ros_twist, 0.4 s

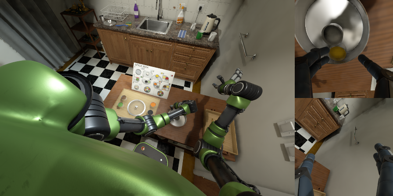R 719 -197 1250, 96 -3 -29, 24 -45 86, 126, tips 0 -75 146, 12 74 147, -12 74 147. L 542 -21 886, 12 -2 -99, 8 100 -1, 62, tips 0 40 145, 12 -39 146, -12 -39 147. Base. Camera 95 31 1729, 45 25 -86, 49 -87 0

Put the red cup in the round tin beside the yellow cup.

right_twist: {linear: {x: -0.001, y: 0.002, z: 0.001}, angular: {x: 0.00, y: 0.00, z: 0.00}}
right_gripper: {position: 0.126}
right_thumb: {thumb_x: 0.000, thumb_y: 0.000, thumb_z: 0.000}
right_index: {index_x: 0.000, index_y: 0.000, index_z: 0.000}
right_middle: {middle_x: 0.000, middle_y: 0.000, middle_z: 0.000}
left_twist: {linear: {x: -0.170, y: 0.149, z: 0.003}, angular: {x: 0.02, y: -0.01, z: -0.37}}
left_gripper: {position: 0.063}
left_thumb: {thumb_x: 0.000, thumb_y: 0.000, thumb_z: 0.000}
left_index: {index_x: 0.000, index_y: 0.000, index_z: 0.000}
left_middle: {middle_x: 0.000, middle_y: 0.000, middle_z: 0.000}
cmd_vel: {linear: {x: 0.000, y: 0.000}, angular: {z: 0.000}}
